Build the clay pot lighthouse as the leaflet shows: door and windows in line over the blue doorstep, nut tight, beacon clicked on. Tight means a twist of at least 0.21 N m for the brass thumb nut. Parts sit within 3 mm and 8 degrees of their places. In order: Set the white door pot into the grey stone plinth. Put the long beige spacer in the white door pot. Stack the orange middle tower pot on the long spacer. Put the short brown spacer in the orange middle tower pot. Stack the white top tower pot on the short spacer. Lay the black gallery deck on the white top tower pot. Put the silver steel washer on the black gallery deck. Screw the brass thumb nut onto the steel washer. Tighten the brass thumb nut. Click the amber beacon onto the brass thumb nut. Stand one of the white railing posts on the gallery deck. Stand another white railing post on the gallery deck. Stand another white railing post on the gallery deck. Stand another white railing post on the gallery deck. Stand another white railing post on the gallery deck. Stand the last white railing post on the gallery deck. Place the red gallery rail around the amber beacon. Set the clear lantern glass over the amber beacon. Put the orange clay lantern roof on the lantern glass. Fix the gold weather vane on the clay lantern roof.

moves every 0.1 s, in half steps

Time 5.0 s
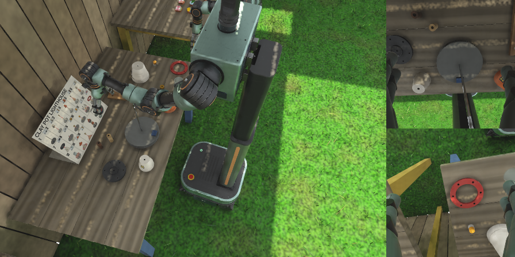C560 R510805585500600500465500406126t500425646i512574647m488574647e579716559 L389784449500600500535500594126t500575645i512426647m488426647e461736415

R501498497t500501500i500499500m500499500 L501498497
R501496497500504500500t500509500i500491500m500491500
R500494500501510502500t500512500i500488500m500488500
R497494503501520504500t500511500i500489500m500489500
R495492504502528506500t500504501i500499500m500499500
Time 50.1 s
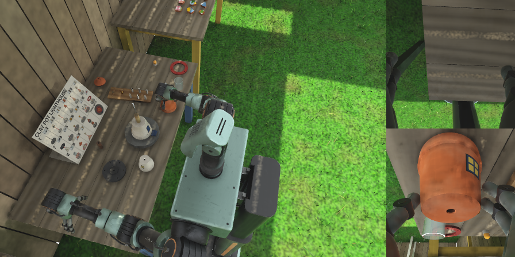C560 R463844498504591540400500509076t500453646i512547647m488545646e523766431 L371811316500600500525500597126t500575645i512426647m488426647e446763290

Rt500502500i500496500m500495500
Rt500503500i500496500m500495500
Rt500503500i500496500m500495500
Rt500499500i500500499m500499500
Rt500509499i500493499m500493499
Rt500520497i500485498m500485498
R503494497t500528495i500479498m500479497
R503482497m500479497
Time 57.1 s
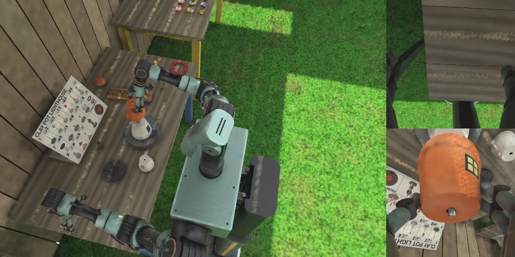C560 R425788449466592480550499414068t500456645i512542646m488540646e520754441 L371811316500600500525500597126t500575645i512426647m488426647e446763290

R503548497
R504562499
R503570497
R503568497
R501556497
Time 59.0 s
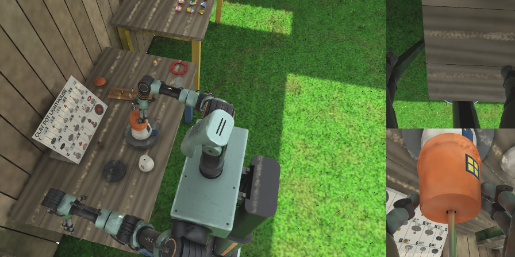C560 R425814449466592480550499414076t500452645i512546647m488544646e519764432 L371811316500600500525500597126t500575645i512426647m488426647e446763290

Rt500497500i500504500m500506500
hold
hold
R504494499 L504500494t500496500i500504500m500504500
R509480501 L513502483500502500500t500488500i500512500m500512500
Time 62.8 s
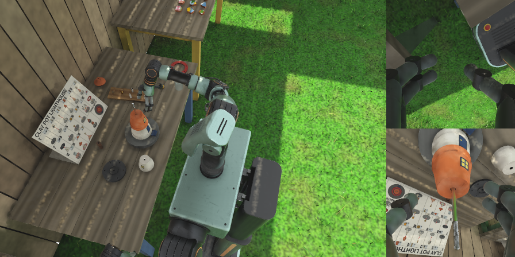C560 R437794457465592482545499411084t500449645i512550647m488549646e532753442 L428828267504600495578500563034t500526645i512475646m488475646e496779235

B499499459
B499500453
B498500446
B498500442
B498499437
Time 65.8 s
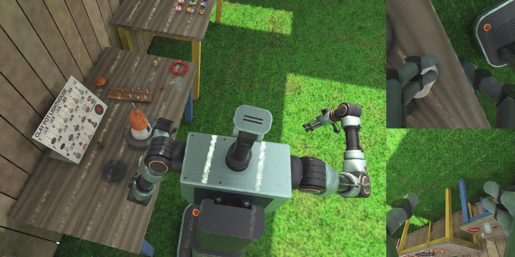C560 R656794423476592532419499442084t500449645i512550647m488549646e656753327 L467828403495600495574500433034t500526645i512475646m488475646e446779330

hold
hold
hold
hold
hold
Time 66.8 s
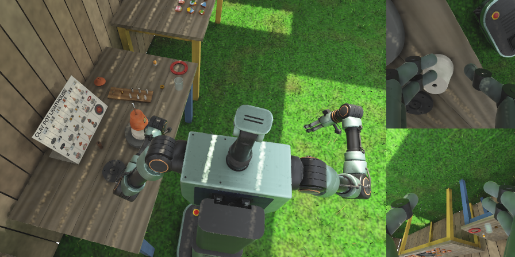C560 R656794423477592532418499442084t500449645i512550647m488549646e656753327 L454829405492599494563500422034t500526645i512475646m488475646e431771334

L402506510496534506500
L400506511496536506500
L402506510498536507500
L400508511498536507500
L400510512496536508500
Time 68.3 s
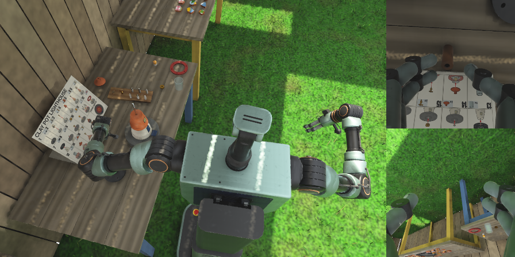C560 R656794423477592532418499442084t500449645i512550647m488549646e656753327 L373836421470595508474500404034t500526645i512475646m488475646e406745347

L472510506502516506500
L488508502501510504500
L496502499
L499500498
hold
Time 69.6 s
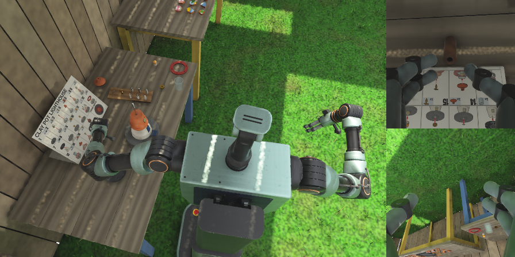C560 R656794423477592532418499442084t500449645i512550647m488549646e656753327 L369839423468594512466500406034t500526645i512475646m488475646e408747348

L485532501
L482546504502502499500
L480548505
L486538503500500500500
L492524501
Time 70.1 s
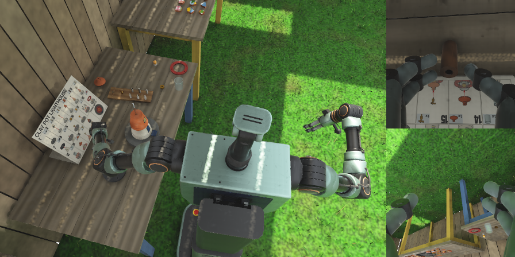C560 R656794423477592532418499442084t500449645i512550647m488549646e656753327 L365850424469594512465500406034t500526645i512475646m488475646e416756355

L497510499
hold
hold
Lt500497500i500503500m500503500
Lt500496500i500504500m500504500
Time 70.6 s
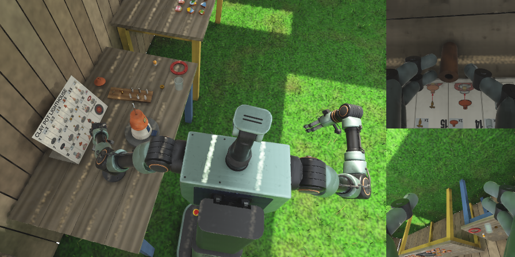C560 R656794422477592532418499442084t500449645i512550647m488549646e656753327 L365851424468594512465500406033t500526645i512475646m488475646e417757356

Li500504500m500504500
Lt500496500i500504500m500504500
Lt500496500i500504500m500504500
Lt500496500i500504500m500504500
Lt500496500i500504500m500504500
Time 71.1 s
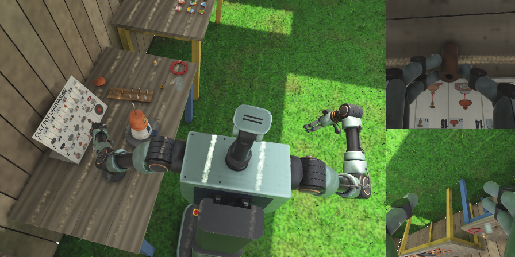C560 R656794423477592532418499442084t500449645i512550647m488549646e656753327 L365851424468594512465500406021t500519645i512481646m488481646e417757356

Lt500496500i500504500m500504500
Lt500496500i500504500m500504500
Lt500501500i500499500m500501500
Lt500497499i500502499m500502499
Lt500493497i500505498m500505498
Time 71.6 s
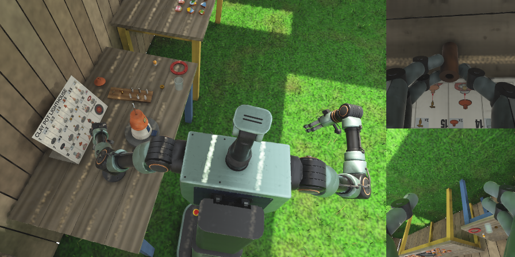C560 R656794423477592532418499442084t500449645i512550647m488549646e656753327 L365851424468594512465500406017t500517645i512483646m488484646e417757356

L499496498t500489496i500508497m500507497
L499484498
L499470498i500508498m500507498
L501468497
L501474497m500507498
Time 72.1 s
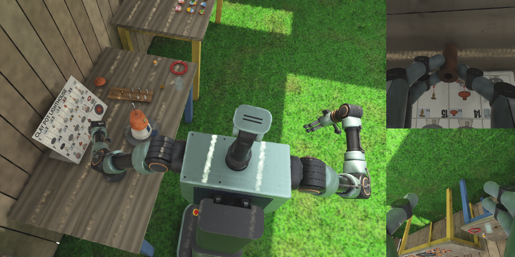C560 R656794423477592532418499442084t500449645i512550647m488549646e656753327 L365846424468594512465500406014t500515645i512485646m488485646e414755353

hold
hold
L502498499
hold
L502496499
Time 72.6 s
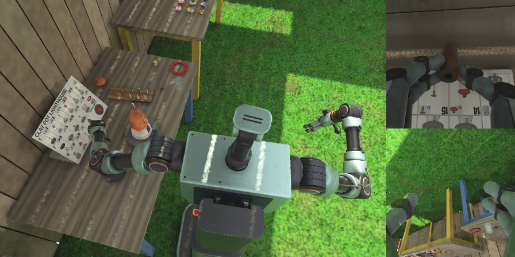C560 R656794423477592532418499442084t500449645i512550647m488549646e656753327 L365845424468594512465500406014t500515645i512485646m488485646e413753353

L510486505
L524472513500502500500
L540454522499504498500
L551442529499506498500
L558434532499506498500
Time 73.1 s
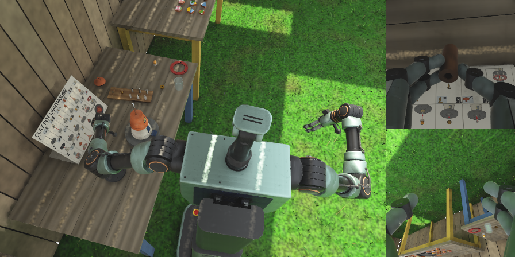C560 R656794423477592532418499442084t500449645i512550647m488549646e656753327 L373836429469594513462500407014t500515645i512485646m488485646e409749351

L562428535499506496500
L558426537499504496500
L553430534499504496500
L542438529
L532450523499502498500
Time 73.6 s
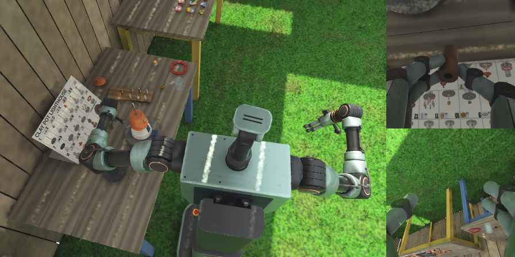C560 R656794423477592532418499442084t500449645i512550647m488549646e656753327 L388817439472595513459500409014t500515645i512485646m488485646e406743353

L522468515
L512480509
L505488502
L502494499
hold
hold
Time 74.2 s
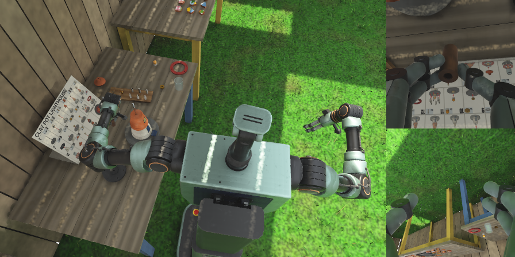C560 R656794423477592532418499442084t500449645i512550647m488549646e656753327 L391813441472595513458500409014t500515645i512485646m488485646e406743355

hold
R499488498e499492503 L501488497e500492500
R499472498e499476503 L501472497e500476500
R501456497e499462503 L499456498e500460500
R501450497e501456502 L499448496e498452501
R501448497e501456502 L499446496e496450501
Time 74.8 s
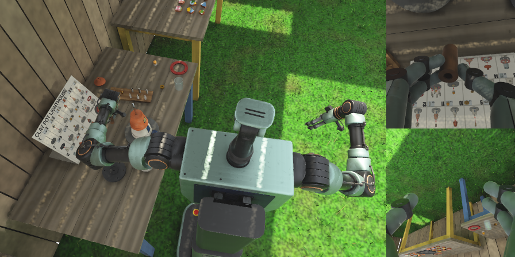C560 R656785423477592532418499442084t500449645i512550647m488549646e657745327 L391805441473595513458500409014t500515645i512485646m488485646e405735355

R501454497e499460503 L499454498e500458500
R499458498e499462503 L501460497e503464501
R499464498e496464501 L501466497e504468501
R501480497e494474500 L501478497e509482501
hold
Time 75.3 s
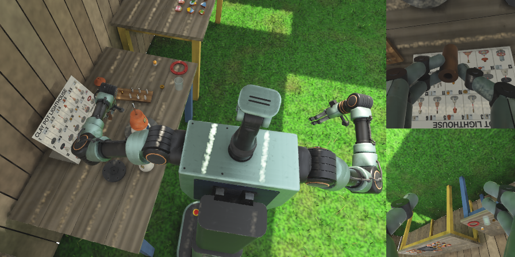C560 R656776423477592532418499442084t500449645i512550647m488549646e656735327 L391795441472595513458500409014t500515645i512485646m488485646e406725355

hold
R499498498
hold
hold
L506490500500502500500
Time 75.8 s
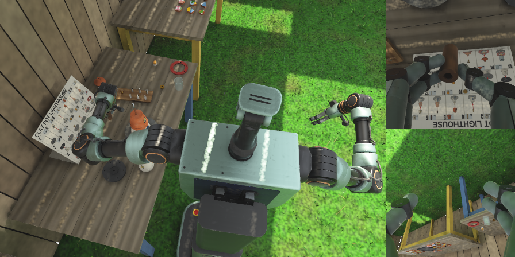C560 R656776423477592532418499442084t500449645i512550647m488549646e656735327 L391795441472595513458500409014t500515645i512485646m488485646e406725355

L515478505502504499500
L528460513502506499500
L541442519499508498500
L548430521499508498500
L554422521501508497500t500492497i500508497
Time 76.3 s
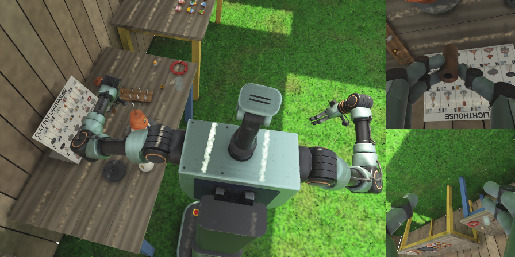C560 R656776423477592532418499442084t500449645i512550647m488549646e656735327 L398786444474596514454501411014t500515645i512485646m488485646e405722357

L559420517501506496500
L564422511
L566430506501500496500
L571440502501498496500
L563466499
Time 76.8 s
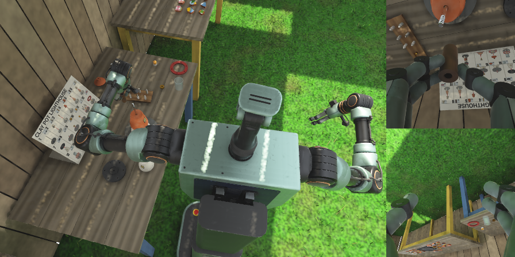C560 R656776423477592532418499442084t500449645i512550647m488549646e656735327 L415766448478596516451503413014t500515645i512485646m488485646e408724364

L551494499499500496500
L531510497
L512516498
L501514496
hold
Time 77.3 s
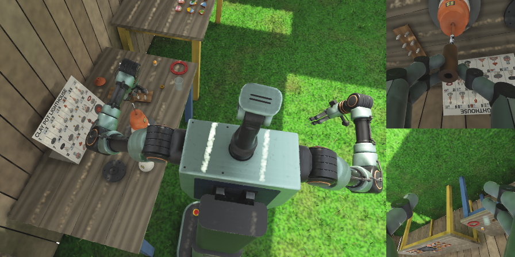C560 R656776423477592532418499442084t500449645i512550647m488549646e656735327 L425767448479597515451503413014t500515645i512485646m488485646e414731366

hold
hold
hold
L499500498
L497506499
L497510499
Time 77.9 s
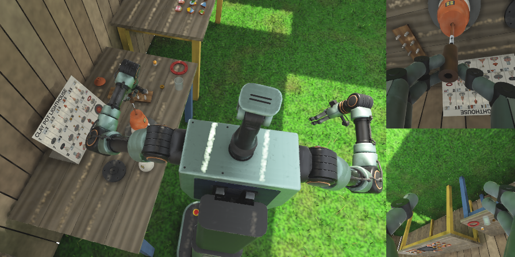C560 R656776423477592532418499442084t500449645i512550647m488549646e656735327 L424768448479597515451503413014t500515645i512485646m488485646e414731366

L499510498
L499510496
L499508496
L499508498
L499510498
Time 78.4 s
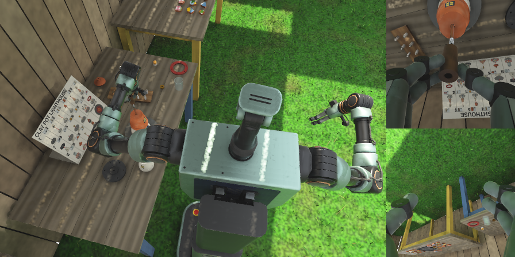C560 R656776423477592532418499442084t500449645i512550647m488549646e656735327 L424771448479597515451503413014t500515645i512485646m488485646e415733365

L499510498
L499508498
hold
hold
hold
L501518496
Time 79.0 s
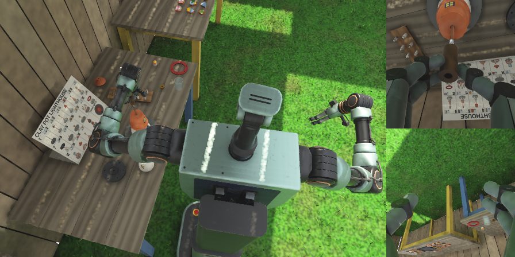C560 R656776423477592532418499442084t500449645i512550647m488549646e656735327 L424773448479597515451503413014t500515645i512485646m488485646e415734365

L499542496
L499568496
L499582498
L501578497
L501568497
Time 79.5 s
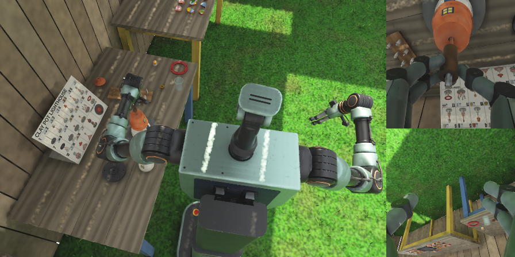C560 R656776423477592532418499442084t500449645i512550647m488549646e656735327 L424790448480597514451503413014t500515645i512485646m488485646e422742361

L499548498
L499526498
L499512496
hold
hold
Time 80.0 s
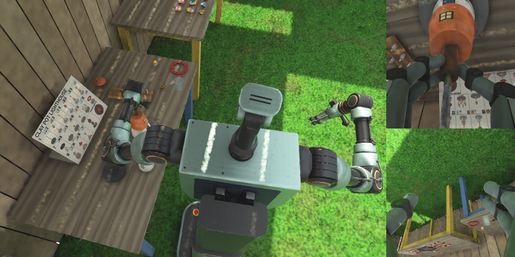C560 R656776423477592532418499442084t500449645i512550647m488549646e656735327 L424798448479597515451503413014t500515645i512485646m488485646e425745360

Lt500496499i500504498m500503499
Lt500500499i500501500m500501500
Lt500502500i500498500m500498500
Lt500503500i500497500m500497500
Lt500503500i500496500m500496500
Lt500507500i500492500m500493500
Li500494500
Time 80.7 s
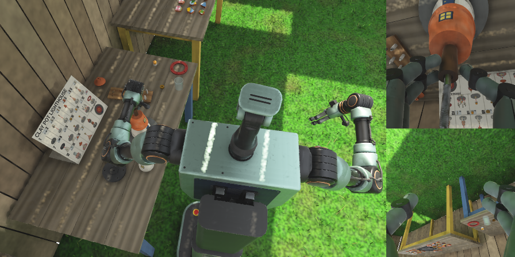C560 R656776423477592532418499442084t500449645i512550647m488549646e656735327 L424798448479597515451503413026t500522645i512479646m488479646e425745360

Lm500495500
Li500498500
Lt500501500
L503488497
L506472494
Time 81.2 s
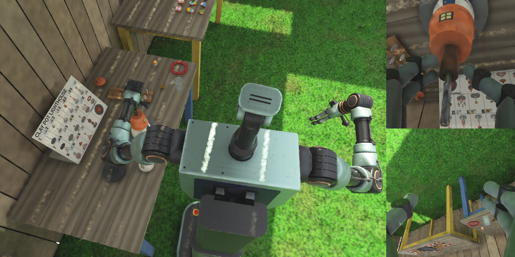C560 R656776423477592532418499442084t500449645i512550647m488549646e656735327 L424797448479597515451503413032t500525645i512476646m488476646e424745360

L509456490t500510500i500491500m500491500
L512444487499504498500t500518500i500483500m500483500
L522464473499512496500t500522500i500479500m500479500
L533512450496522495500i500484500
L536546434494530494500t500508500
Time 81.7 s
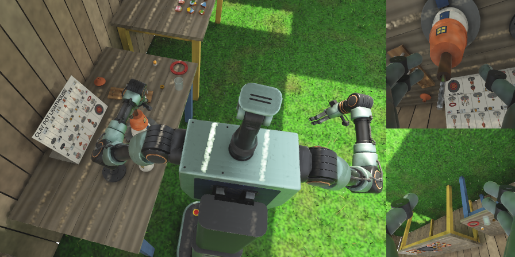C560 R656776423477592532418499442084t500449645i512550647m488549646e656735327 L431792440483597515441503419074t500547645i512455647m488455647e418740356

L529560428494534494500
L519562427493536492500
L507560430491534493500
L501558432491534493500
L497556433492534494500
